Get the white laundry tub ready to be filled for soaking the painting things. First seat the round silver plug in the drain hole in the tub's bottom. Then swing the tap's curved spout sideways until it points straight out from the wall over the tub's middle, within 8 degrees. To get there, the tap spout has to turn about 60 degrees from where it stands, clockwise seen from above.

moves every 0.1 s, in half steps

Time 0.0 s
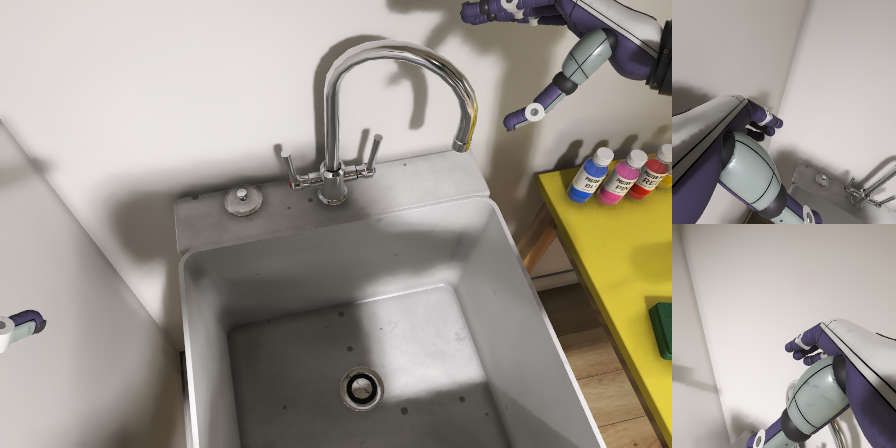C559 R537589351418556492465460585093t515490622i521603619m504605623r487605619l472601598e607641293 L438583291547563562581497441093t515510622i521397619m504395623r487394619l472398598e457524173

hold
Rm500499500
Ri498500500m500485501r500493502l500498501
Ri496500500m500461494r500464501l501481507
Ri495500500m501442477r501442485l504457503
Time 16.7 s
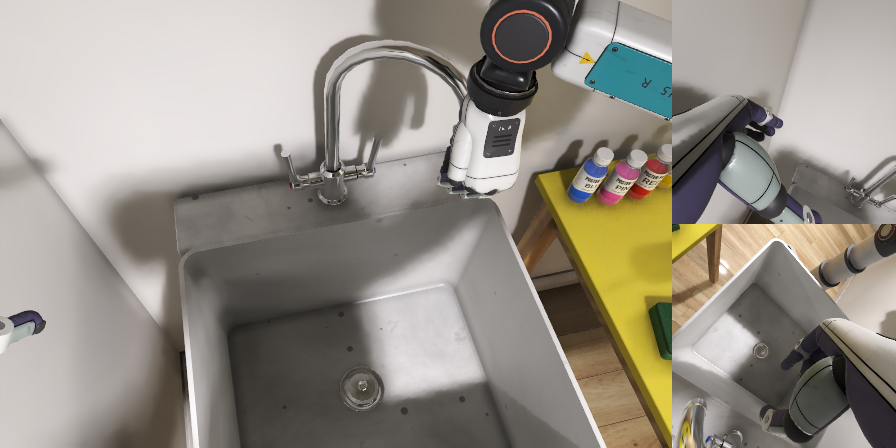C559 R538629353479585548512551415025t515517622i515578623m506536587r491531579l482532570e610586312 L437583291547563562581497441093t515510622i521397619m504395623r487394619l472398598e457524173

R497428537492534514500
R494434539491534515500
R489440544491532515500
R487446548492532514500
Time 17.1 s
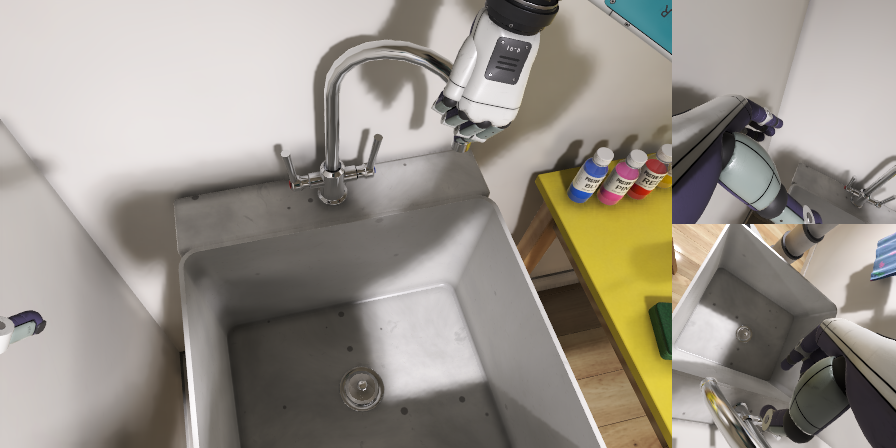C559 R537614362481587546484544411025t515517622i515578623m506536587r491531579l482532570e605586315 L438583291547563562581497441093t515510622i521397619m504395623r487394619l472398598e457524173

R486458551491530512500
R486470551493528511500
R485490552495524510500
R485508552496520509500t500501500i499497500
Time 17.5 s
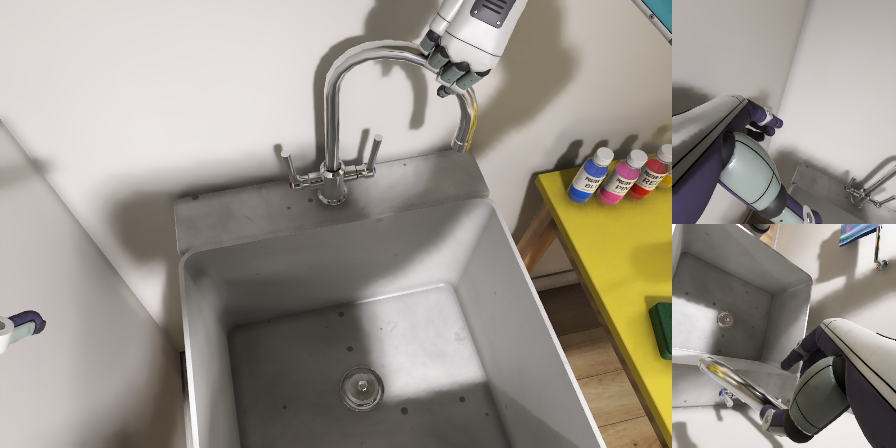C559 R533610373482588544463536414025t515517622i515578623m506536587r491531579l482532570e597587319 L438583291547563562581497441093t515510622i521397619m504395623r487394619l472398598e457524173

R486520542499514506500t500504500i499494500e477496509 Le501500502
R490526530499508503500t500506500i500494500
R495522519t500508500
R496520509t500503500i500497500
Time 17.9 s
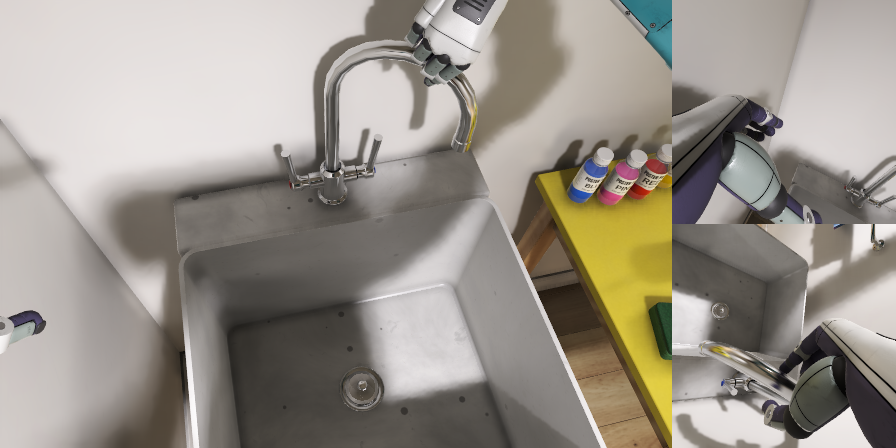C559 R531615380483588544458534416016t515523622i515572623m506536587r491531579l482532570e593587321 L438583291547563562581497441093t515510622i521397619m504395623r487394619l472398598e457524173

R498510504t500502500
Rt500502500i500498500
Rm500500499r500500499
Rt501509498i501492499m500499497r501499496l501499498
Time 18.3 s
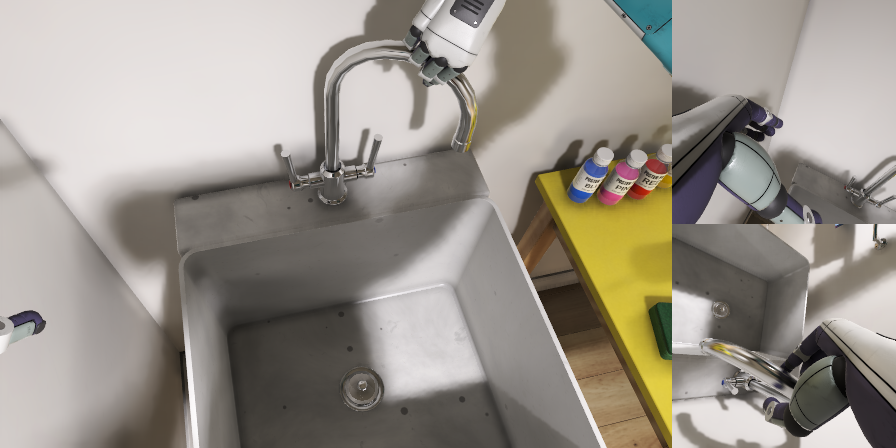C559 R531616380483588544458534416012t515525622i515570623m506536587r491531579l482532570e593587321 L438583291547563562581497441093t515510622i521397619m504395623r487394619l472398598e457524173

Rt500501500i500499500m501500500r500500499l500500501
Rt500503500i500499500m500500501
Ri499505500l500501502
Rt500503501
hold
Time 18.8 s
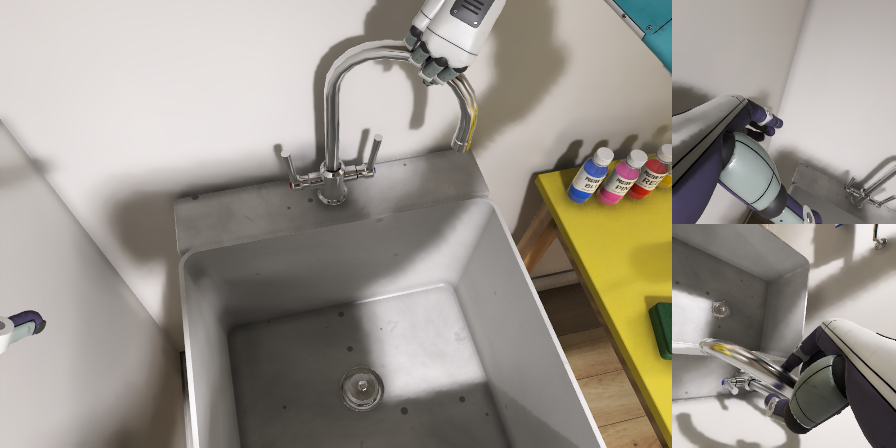C559 R531616380483588545458534416009t515529622i515570623m506536587r491532578l482532570e593587321 L438583291547563562581497441093t515510622i521397619m504395623r487394619l472398598e457524173

Rt500504500i500504500
Rt500505500
hold
Rt500504500i500503500
Rt500500499i500501500
Rt501507497i501493500m500500498r500499498l501500499
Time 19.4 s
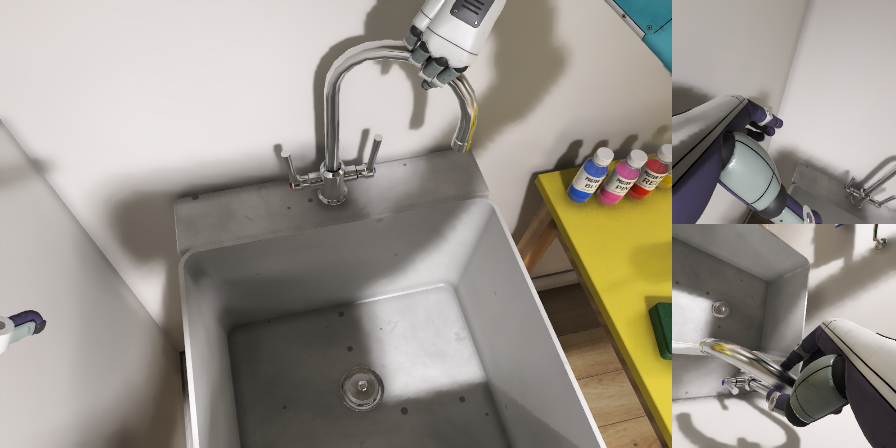C559 R531616380483588545458534416006t515534622i515575623m506536587r491532578l482532570e593587321 L438583291547563562581497441093t515510622i521397619m504395623r487394619l472398598e457524173

Rt501514494i501484498m500498496r501499496l502499496
Rt502519492i502480497m500498496
Rm500498496r500499496l502499496
Rt502516493i502484496m501498496r500499496l501499496
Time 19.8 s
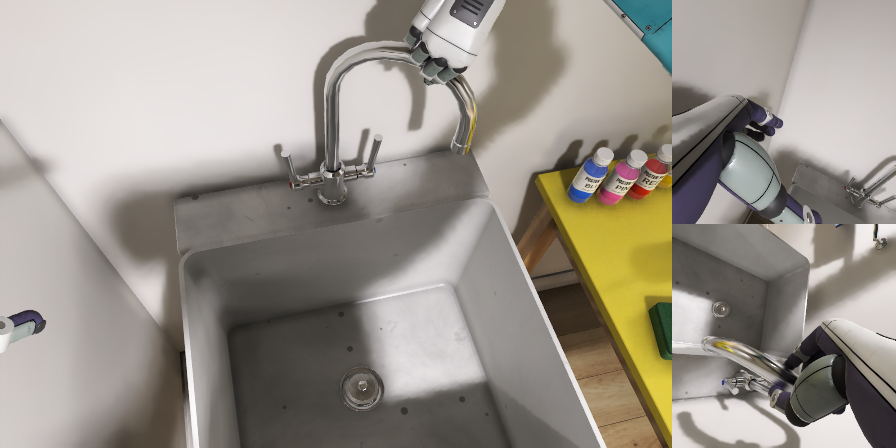C559 R531616380483588544458534416000t516539620i516568623m506534582r492530574l483531565e593587321 L437583291547563562581497441093t515510622i521397619m504395623r487394619l472398598e457524173

Rt502517493m501498496r500499496l501499496
Ri502484496m500499496r500499496l501499496
Rm500499496r500499496l501500496
Rm500499496r500499496
Rm500499496r500499496l500500498
Rm500499496r500499496l500500498
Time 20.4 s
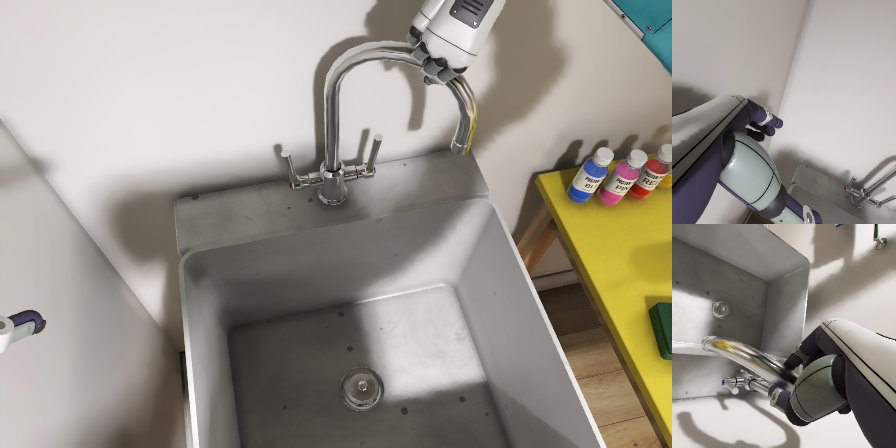C559 R531616380483588545458534416000t516539620i516567622m507532576r492529568l484530559e593587321 L437583291547563562581497441093t515510622i521397619m504395623r487394619l472398598e457524173

hold
R501496497m500500497r500500497l500501499
R501494497
hold
Rm500501498r500501497
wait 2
R499494491500504500500
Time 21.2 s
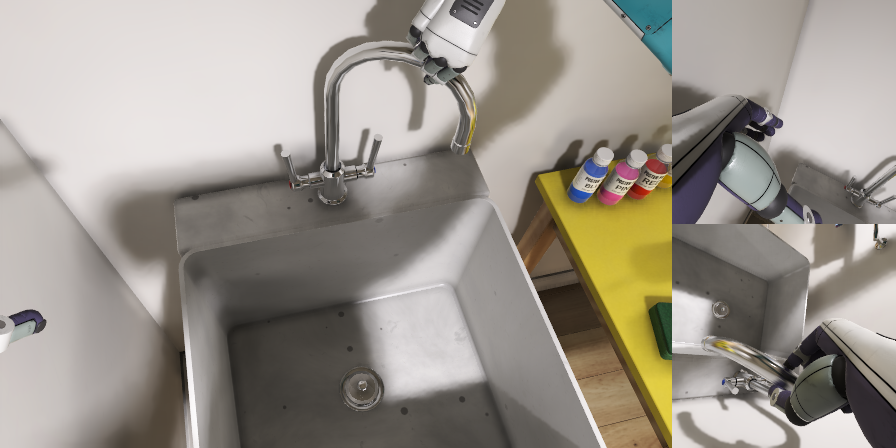C559 R531616380483588545458534416000t516539621i516568622m507533571r492529564l483531557e593587321 L438583291547563562581497441093t515510622i521397619m504395623r487394619l472398598e457524173

R497494483500512500500
R492494475500520500500
R487494468498526501500
R483496461499532503500
